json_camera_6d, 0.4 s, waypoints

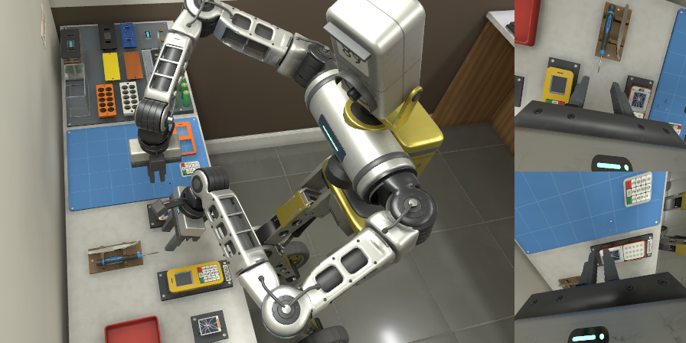R -242 12 1112, -13 61 78, 96 -13 26, 13. L -200 149 1049, -51 61 61, -26 -78 56, 40. Base. Camera 1006, 12 -61 -78
{"right": {"position": [-0.242, 0.012, 1.112], "rotation": [-0.260, -0.782, 0.567, 0.957, -0.133, 0.257], "gripper": 0.013}, "left": {"position": [-0.200, 0.149, 1.049], "rotation": [-0.819, -0.127, -0.559, -0.264, -0.782, 0.565], "gripper": 0.040}, "base": [0.000, 0.000, 0.000]}

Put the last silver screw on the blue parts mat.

{"right": {"position": [-0.230, 0.085, 1.113], "rotation": [-0.269, -0.779, 0.566, 0.956, -0.145, 0.255], "gripper": 0.013}, "left": {"position": [-0.140, 0.100, 1.111], "rotation": [-0.615, -0.310, -0.725, -0.270, -0.781, 0.564], "gripper": 0.040}, "base": [0.000, 0.000, 0.000]}
